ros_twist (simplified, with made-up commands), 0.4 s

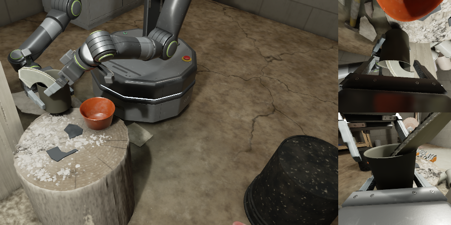R 573 43 363, 17 97 -17, 99 -17 0, 94. L 564 59 435, 23 -65 -72, 94 34 0, 110. Camera 1027 672 989, -67 -32 -67, -52 85 11

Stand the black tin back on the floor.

right_twist: {linear: {x: 0.000, y: 0.000, z: 0.000}, angular: {x: 0.00, y: 0.00, z: 0.00}}
right_gripper: {position: 0.088}
left_twist: {linear: {x: 0.018, y: -0.052, z: -0.065}, angular: {x: 0.00, y: 0.00, z: 0.00}}
left_gripper: {position: 0.110}
